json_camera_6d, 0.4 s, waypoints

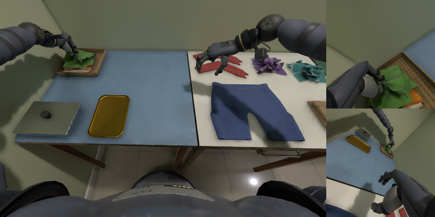R 191 -161 561, -13 51 85, -96 -29 3, 60, tips 15 9 124, 24 84 125, 6 84 125, -10 40 66, -22 39 59. L -467 -288 705, 0 41 91, 3 91 -41, 0, tips 16 -36 125, 25 -48 125, 7 -47 126, -10 -43 56, -22 -42 51. Base. Head 0 57. Camera 507, 0 -54 -84
{"right": {"position": [0.191, -0.161, 0.561], "rotation": [-0.263, 0.811, -0.522, -0.956, -0.293, 0.025], "gripper": 0.060, "thumb": [0.015, 0.009, 0.124], "index": [0.024, 0.084, 0.125], "middle": [0.006, 0.084, 0.125], "ring": [-0.010, 0.040, 0.066], "little": [-0.022, 0.039, 0.059]}, "left": {"position": [-0.467, -0.288, 0.705], "rotation": [1.000, -0.026, 0.017, 0.031, 0.910, -0.413], "gripper": 0.000, "thumb": [0.016, -0.036, 0.125], "index": [0.025, -0.048, 0.125], "middle": [0.007, -0.047, 0.126], "ring": [-0.010, -0.043, 0.056], "little": [-0.022, -0.042, 0.051]}, "base": [0.000, 0.000, 0.000], "head": [-0.001, 1.000]}

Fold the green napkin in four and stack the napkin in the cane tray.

{"right": {"position": [0.191, -0.161, 0.561], "rotation": [-0.263, 0.811, -0.522, -0.956, -0.293, 0.025], "gripper": 0.061, "thumb": [0.015, 0.009, 0.124], "index": [0.024, 0.085, 0.125], "middle": [0.006, 0.084, 0.125], "ring": [-0.010, 0.040, 0.066], "little": [-0.021, 0.039, 0.059]}, "left": {"position": [-0.468, -0.276, 0.717], "rotation": [1.000, -0.024, 0.018, 0.030, 0.873, -0.486], "gripper": 0.000, "thumb": [0.018, -0.060, 0.115], "index": [0.021, -0.038, 0.120], "middle": [0.005, -0.037, 0.120], "ring": [-0.011, -0.044, 0.056], "little": [-0.021, -0.042, 0.051]}, "base": [0.000, 0.000, 0.000], "head": [-0.001, 0.999]}
